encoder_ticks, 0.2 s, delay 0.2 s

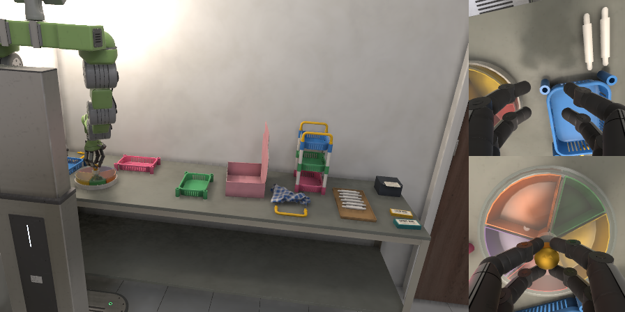R joints -34 17 22 51 145 108 20, 487 73 860, 0 0 -100, -93 36 0, 6, tips 19 -11 146, 18 11 146, -18 9 145, -18 -9 145. L joints 10 -20 51 68 43 -123 -70, 445 261 904, 0 0 -100, 22 97 0, 39, tips 18 28 147, 18 -28 147, -18 -28 147, -18 28 147. Torso joints 837. Base. Camera -1231 -851 1635, 93 9 -35, 12 -99 5
1665,2241,2294,2625,3703,3276,2278,6,19,-11,146,18,11,146,-18,9,145,-18,-9,145,2160,1820,2634,2825,2536,644,1254,39,18,28,147,18,-28,147,-18,-28,147,-18,28,147,837,0,0,2048

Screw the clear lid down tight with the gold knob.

1665,2257,2245,2663,3696,3285,2880,6,18,-11,146,18,10,146,-18,10,146,-18,-11,146,2160,1820,2634,2825,2536,643,1254,40,18,27,147,18,-28,147,-18,-27,147,-18,27,147,836,0,0,2048
